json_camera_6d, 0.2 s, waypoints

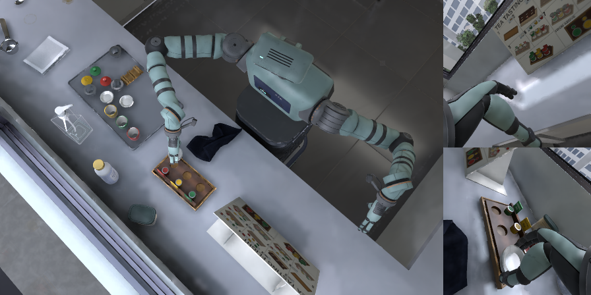R -182 26 1488, -2 32 95, -12 94 -32, 51, tips 13 7 105, 18 70 105, 3 72 105. L 524 253 1336, -2 34 94, 39 -86 32, 81, tips 13 10 103, 18 -89 104, 3 -89 105. Base. Camera 1479, 2 -34 -94
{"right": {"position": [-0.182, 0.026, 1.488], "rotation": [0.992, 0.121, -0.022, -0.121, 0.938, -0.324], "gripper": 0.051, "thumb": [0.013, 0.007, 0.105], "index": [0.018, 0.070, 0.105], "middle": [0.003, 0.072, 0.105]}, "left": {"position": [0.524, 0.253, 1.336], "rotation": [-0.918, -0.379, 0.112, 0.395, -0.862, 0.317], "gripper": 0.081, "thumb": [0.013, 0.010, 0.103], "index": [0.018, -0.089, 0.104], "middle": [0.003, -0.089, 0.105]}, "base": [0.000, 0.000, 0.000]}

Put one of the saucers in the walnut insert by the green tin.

{"right": {"position": [-0.147, 0.065, 1.473], "rotation": [0.999, 0.046, 0.001, -0.043, 0.941, -0.335], "gripper": 0.036, "thumb": [0.013, 0.017, 0.104], "index": [0.017, 0.063, 0.104], "middle": [0.004, 0.067, 0.104]}, "left": {"position": [0.524, 0.254, 1.337], "rotation": [-0.918, -0.380, 0.111, 0.395, -0.862, 0.316], "gripper": 0.081, "thumb": [0.013, 0.010, 0.103], "index": [0.018, -0.089, 0.104], "middle": [0.003, -0.089, 0.105]}, "base": [0.000, 0.000, 0.000]}
